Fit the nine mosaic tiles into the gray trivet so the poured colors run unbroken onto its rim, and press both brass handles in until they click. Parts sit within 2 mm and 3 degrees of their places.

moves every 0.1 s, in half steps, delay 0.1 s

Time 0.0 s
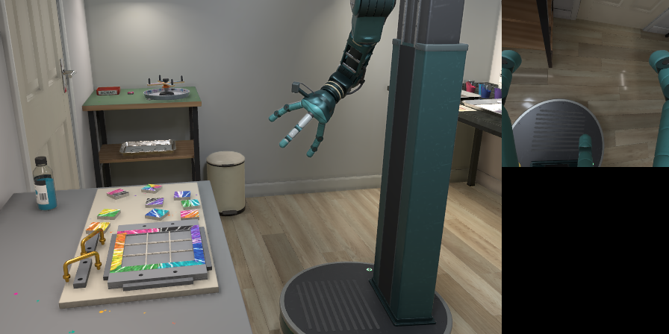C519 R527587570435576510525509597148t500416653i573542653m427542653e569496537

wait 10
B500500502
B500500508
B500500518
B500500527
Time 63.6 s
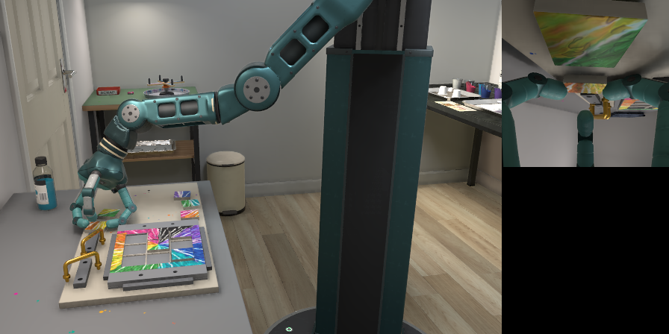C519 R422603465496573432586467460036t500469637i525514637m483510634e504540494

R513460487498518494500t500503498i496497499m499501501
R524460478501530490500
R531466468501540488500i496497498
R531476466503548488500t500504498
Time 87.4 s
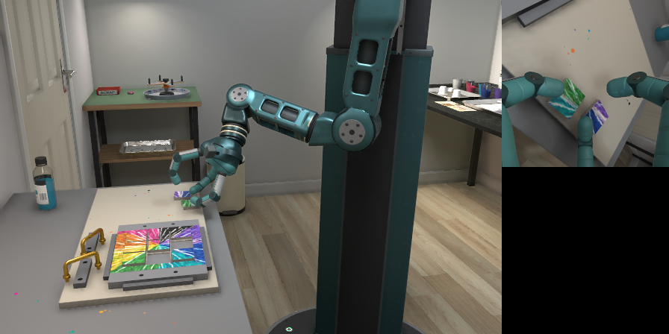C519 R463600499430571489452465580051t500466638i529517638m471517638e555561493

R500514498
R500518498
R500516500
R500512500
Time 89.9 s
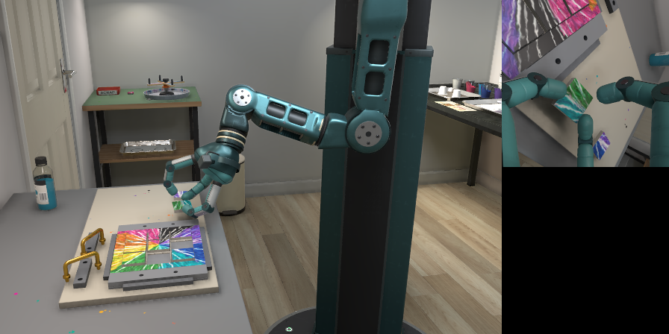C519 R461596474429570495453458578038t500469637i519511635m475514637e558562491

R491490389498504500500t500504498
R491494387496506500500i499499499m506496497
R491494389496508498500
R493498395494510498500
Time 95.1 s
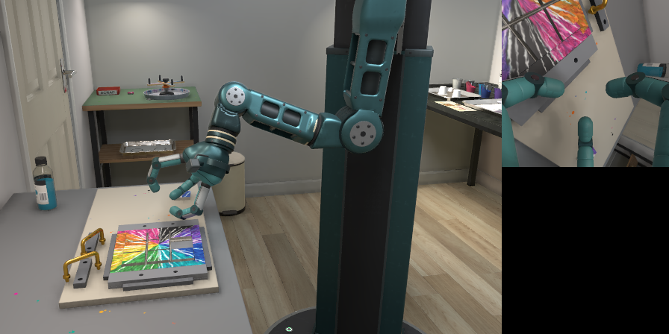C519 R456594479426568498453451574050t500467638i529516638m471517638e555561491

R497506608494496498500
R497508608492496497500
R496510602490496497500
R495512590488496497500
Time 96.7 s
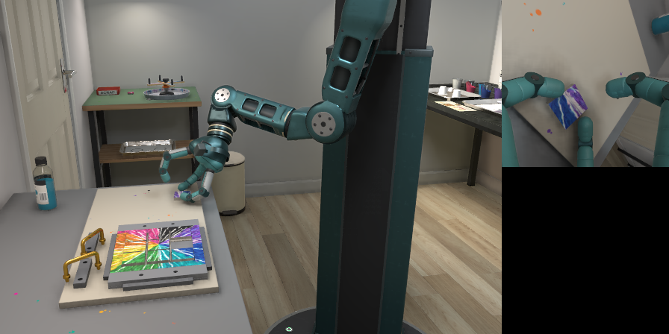C519 R456603511431571484446465577050t500467638i529516638m471517638e543559501

R500504500
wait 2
R500502500t500505498i496498498m504497498
R500502500498500500500
R500502500t500504499
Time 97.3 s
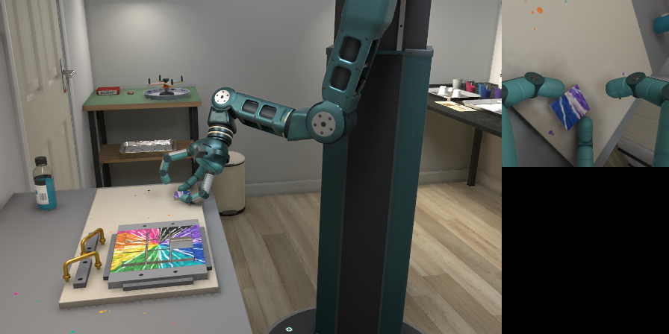C519 R456604511431571484447465577047t500469637i527516637m472516638e543559501

R500504500496500500500i496498500m504498500
Rm501500500
Rt500497501i499500500
Rt500499500i498499498m503498498
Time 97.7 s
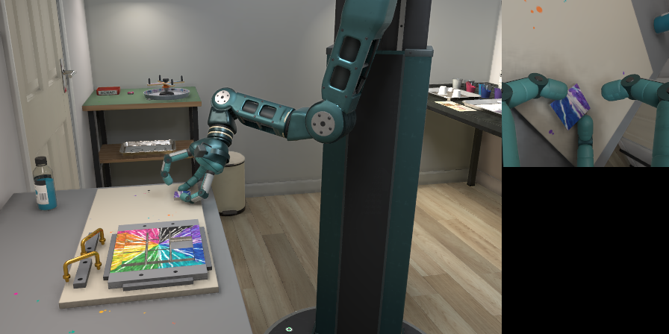C519 R456604511431570483447466577041t500470637i523513637m474515637e543559501

Rt500501499i497498497m505497497
R498502498
R500492498t500504498i496498499m506496498
R500480494500502500500
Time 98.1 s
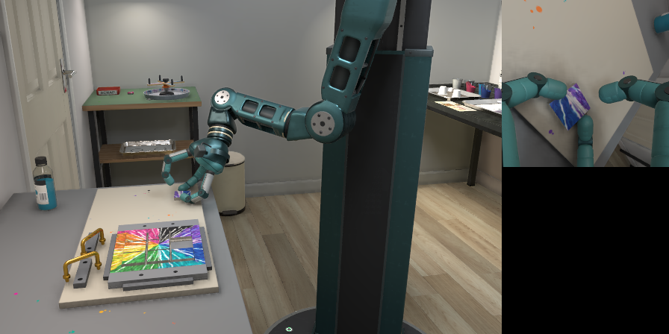C519 R456604511431571483446466577039t500469637i521512634m475515636e543559501

R504474478502514494500
R510474457505526488500
R513478439509538487500
R516484431511546487500
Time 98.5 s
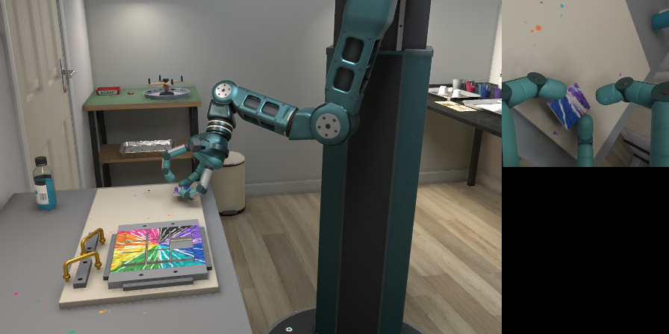C519 R457599505434575495455467583037t500469637i518511634m475514637e548560496

R518488429509548491500
R518490431509548493500
R516492431508550497500
R516492433508550499500
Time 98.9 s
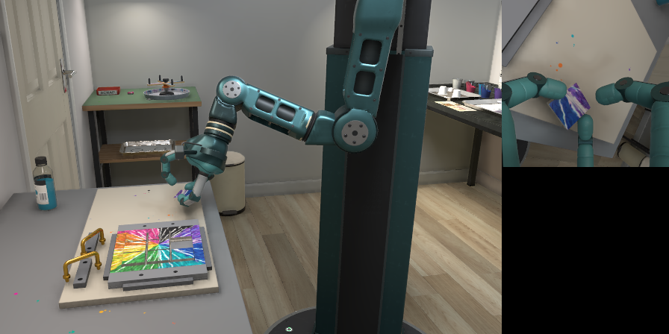C519 R461596491443579523485462591037t500469637i518511634m475514637e555561491

R518494433508548503500
R516494433505548506500
R516496431503548508500m505496498
R516498431501548510500m505496498
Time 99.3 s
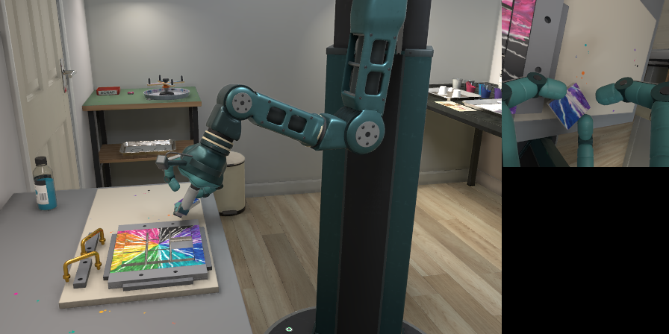C519 R464595477454575547519457588037t500469637i518511634m475514637e553561487

R516498427499550512500m505495498
R518498425497550516500m505495497
R518500423493550517500m505495497
R518504427489548517500m505495497
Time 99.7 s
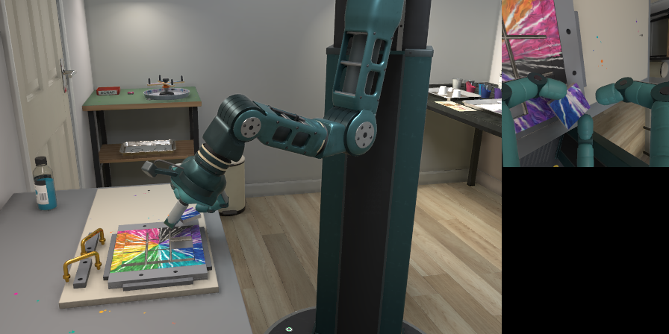C519 R468594462466572561554461575037t500469637i518511634m475515638e546559479

R515510445489536513500m505495497
R509518465493522509500m505495497
R503514484496510506500m505495497
R502504496m505495497
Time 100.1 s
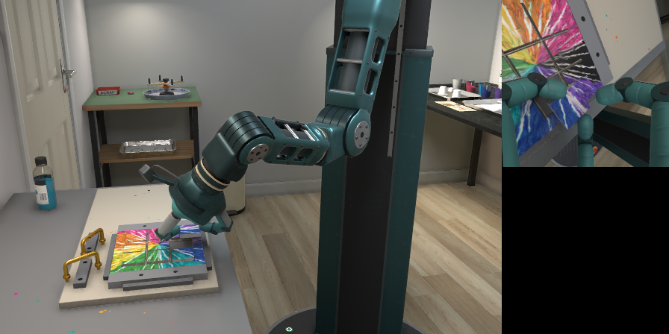C519 R471597451474573564573471562037t500469637i518511634m475515638e543558473

R502500500m505495497
Rm505495497
R500502500m505495497
R502506500500506498500m505494497
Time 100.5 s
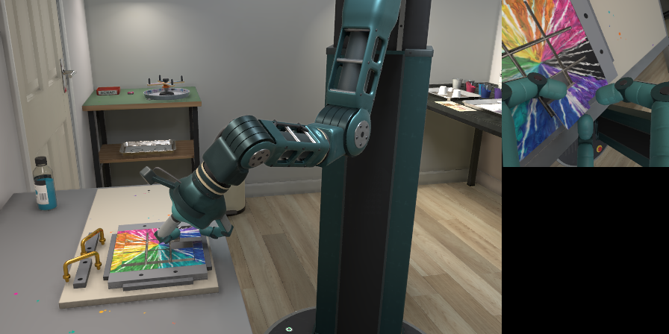C519 R471597451474573563573472562037t500469637i518511634m475515638e544558473

R502510500502508496500m505494497
R500512500502506498500m505494497
R500510500m505494497
R500508500m505494497
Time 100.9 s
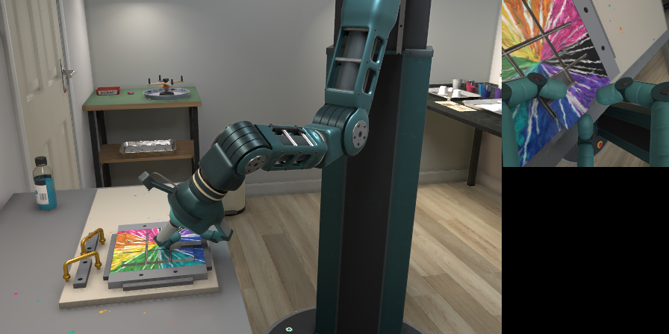C519 R471599451478573565575470559037t500469637i518511634m475514638e542557471

Rm504494497
Rm504494497
R500500500m504494497
Rm504494497
Rm504494497
Rt500503498m503495497
Rt500501499m501498499
R500502500t500500501m499500500
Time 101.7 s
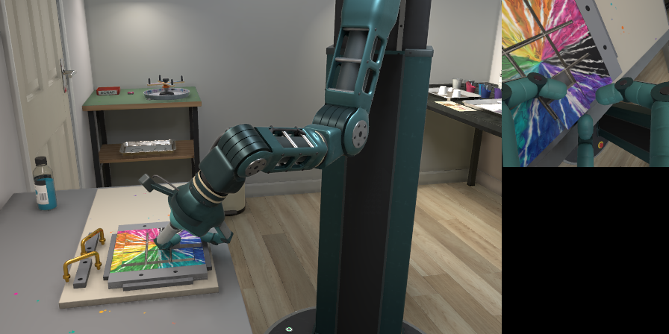C519 R471600451478573565575470559037t500469637i518511634m475514637e542557472

R500500500t500499502i501501500m499501500
R500496500t500498503i502501500m498501500
R502494500500500504500t500497504i503502500m497502500
R502494500497500508500t500498502i509505503m496502501
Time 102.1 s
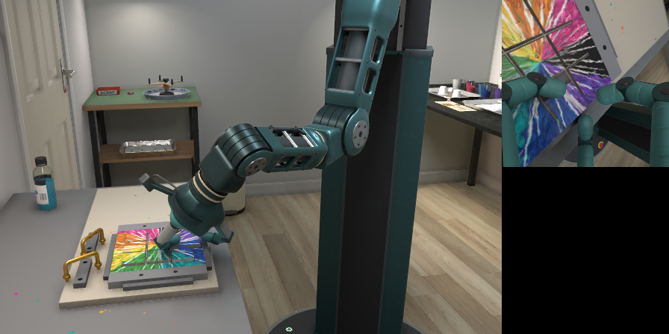C519 R471600451477573565576471559041t500467640i520511634m473515637e543558472

R500496500497500510500t500499499
R494496500499500510500t500500497i507504503
R488498499499500508500i504502502
R482500497t500500499
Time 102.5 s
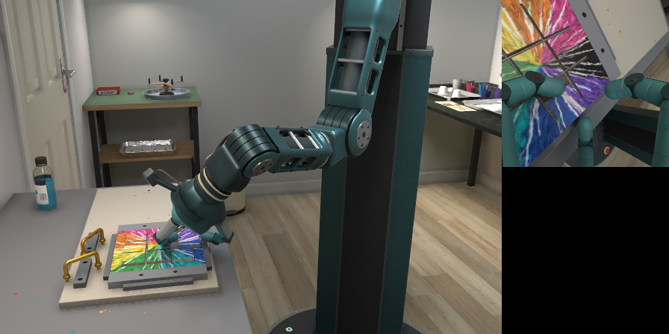C519 R470599451472572564577477559050t500466638i528516637m470517638e544558473

R480502496
R482500497
R486500497
R490500497
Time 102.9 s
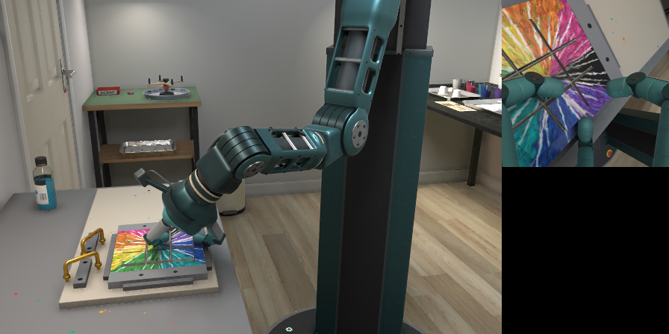C519 R466599450472572564577478559051t500466638i529517638m470517638e542557471

R496500500
Rm501500500
hold
hold
R502488500t500506498i496497498m505497498
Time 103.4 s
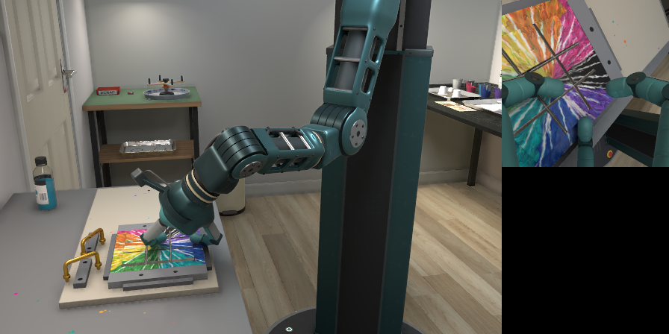C519 R465599450472572564577478559050t500466638i529517638m471517638e541557471

R500478498500498498500t500511498i491495498m510494498
R483476483500492496500t500511499i490494499
R461478467500484494500i495497499m505497499
R438482449501474492500t500504500i495497500m504498500
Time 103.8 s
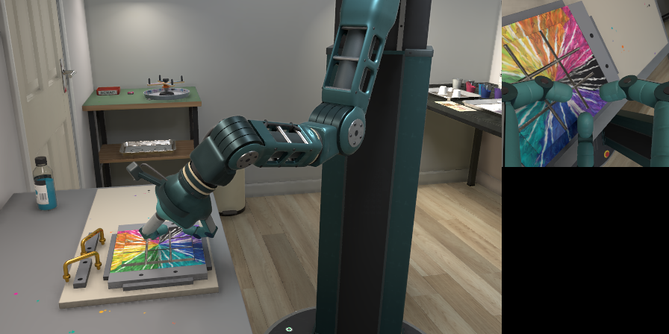C519 R462594446470572562573476564029t500477637i520512637m480512636e538555468

R423488435499468490500t500503499i498499499m502499499
R416492429499464488500t500500499i498499500m502499500
R415496431499464488500i498499499m502499499
R419504433497464490500t500501499i495497498m504497498
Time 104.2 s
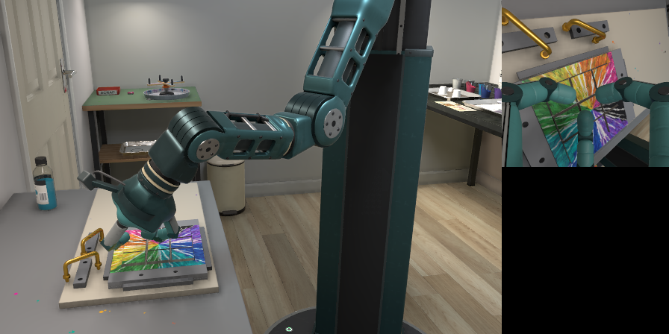C519 R444593432462575554553470580025t500479636i518510636m482511636e525547459

R427510440497468490500t500500501i499499500m501500500
R447518462499478492500t500503499i497498499m503498499
R467522485498488496500t500500501i502501502m498501502
R486518497498494500500i502501501
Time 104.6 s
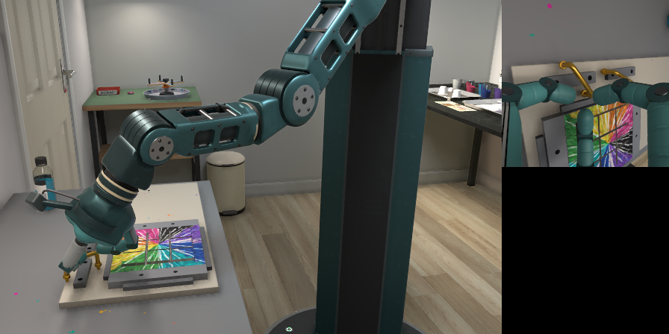C519 R432596423458578547537468587020t500481636i515509635m484509635e514537453

R496506500m498501501
hold
hold
R496508504
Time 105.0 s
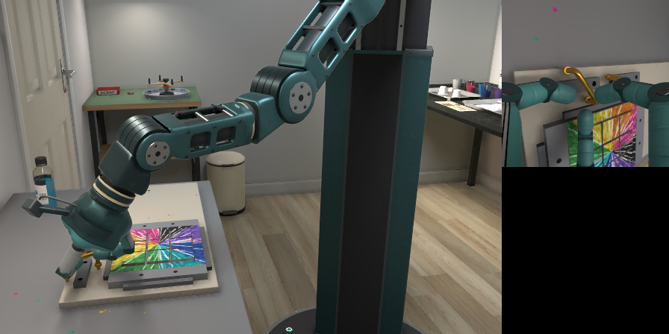C519 R431597423457578546536468588024t500480637i517510636m482510636e513537453

R491514509
R491516511
R491516509
R493514507
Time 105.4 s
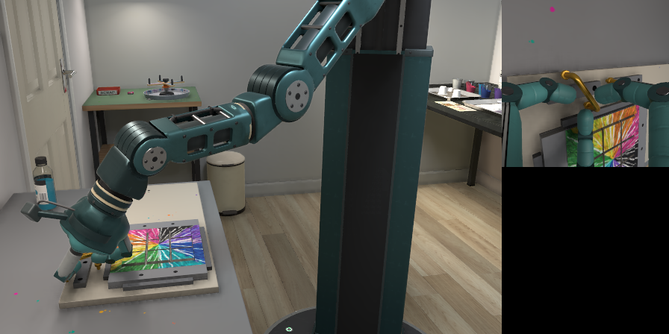C519 R429600425457578546536468588024t500480637i517510636m482510636e512536453

R496508504
R498504502
hold
hold
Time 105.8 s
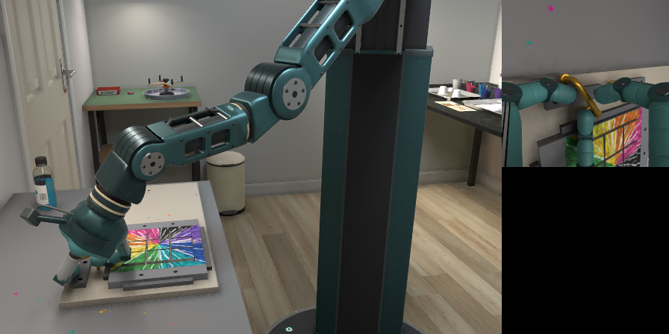C519 R429601426457578546536468588024t500480637i517510636m482510636e511535453

hold
Rt500506500i496497500m504498500
R500502500
Rm504498500
Rt500504500i496497500m504498500
Rt500500499i499499499m501499499
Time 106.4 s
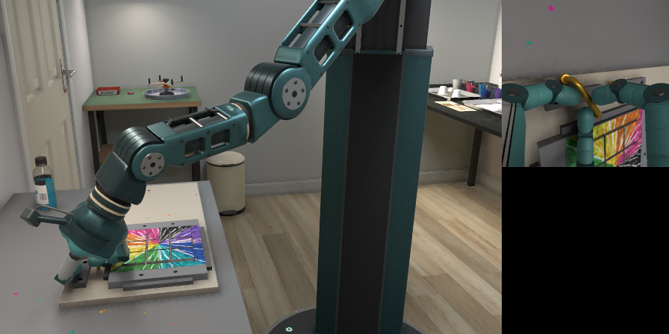C519 R429602426457578546536469588014t500485637i514508637m486508636e511535453

Rt500503498i495497497m505497497
Rt500504496i493496494m506496495
Ri493496495
Rt500505497i493496495m506497496
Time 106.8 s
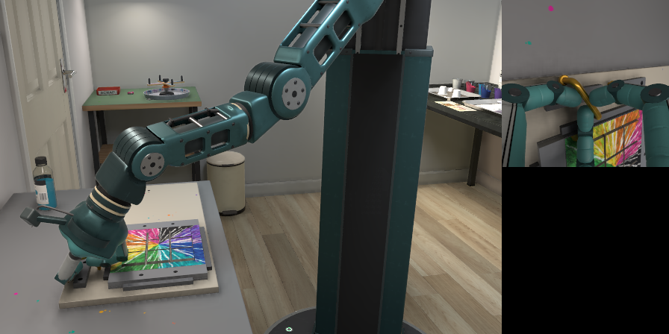C519 R429602426457578546536469588009t500487635i512507635m489506635e511535453

Rt500504498i493496496m505497497
R500498500
R500490500
R500482502
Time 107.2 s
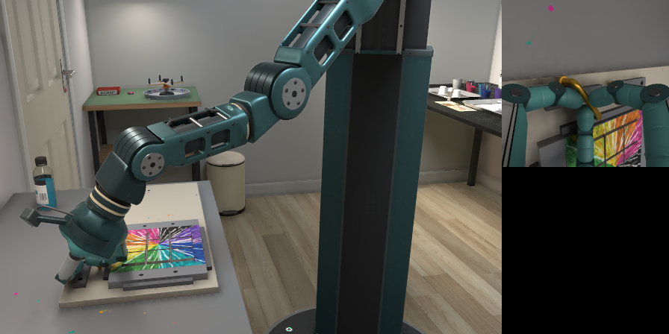C519 R429601426457578546536468588008t500488635i511507635m490506634e511535454

R500474502
R504472504
R514472521500508500500
R524476544502518500500t500504498i492496495m506497496
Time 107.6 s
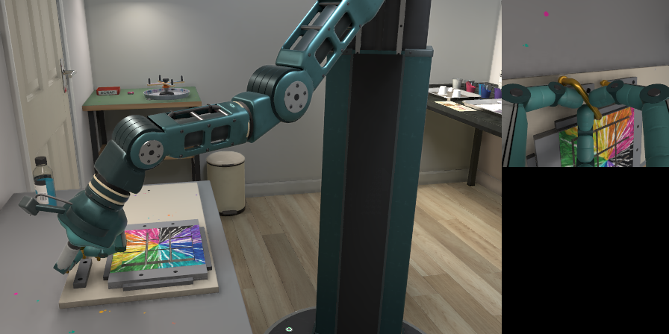C519 R429596427457578546537469588008t500488635i511507636m490506634e514538456

R537484567502526500500t500505497i491495494m507496495
R544488580504532502500
R547494584504534502500t500506497i490494494
R547496584504536502500t500505497i491495494
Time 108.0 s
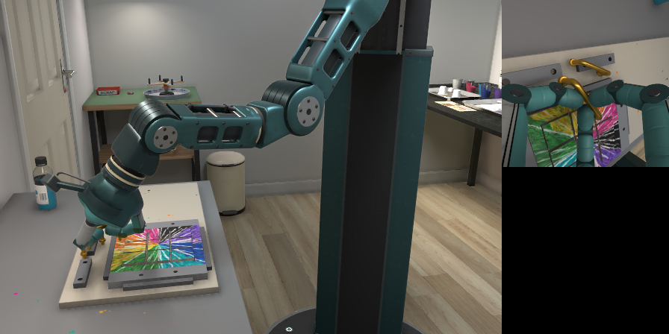C519 R438593442466577554554468578007t500489635i511507635m491505634e521547463

R547500584506536502500m506497496
R545502582506534502500t500503498i492495495m505497497
R542506578504530500500i493496495m504498498
R537510567504528500500t500502499i493496496
